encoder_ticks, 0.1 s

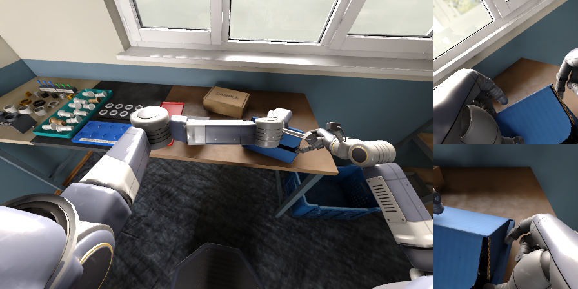R joints 69 54 -75 96 54 -55 47, 568 -257 86, 20 53 -82, 95 -32 3, 43, tips 20 8 125, 16 88 125, 6 44 73, -10 41 64, -21 40 58. L joints 1 79 -89 80 22 -60 83, 575 -165 147, 35 -27 -89, -88 24 -42, 33, tips 15 -13 125, 15 -78 126, 6 -44 74, -10 -40 66, -22 -39 59. Torso joints 496. Base. Head 10 50. Camera 106 13 573, 63 11 -77, 17 -99 0
2837,2657,1189,3142,2667,1421,2581,43,20,8,125,16,88,125,6,44,73,-10,41,64,-21,40,58,2054,2952,1039,2963,2293,1368,2992,33,15,-13,125,15,-78,126,6,-44,74,-10,-40,66,-22,-39,59,496,0,0,2048,2161,2618

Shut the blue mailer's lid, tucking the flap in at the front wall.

2831,2657,1184,3125,2676,1417,2571,43,15,7,125,15,85,126,6,44,72,-10,41,64,-21,40,57,2042,2941,1035,2916,2302,1402,2982,29,14,-18,124,15,-79,125,6,-44,74,-10,-41,65,-21,-39,59,497,0,0,2048,2160,2618
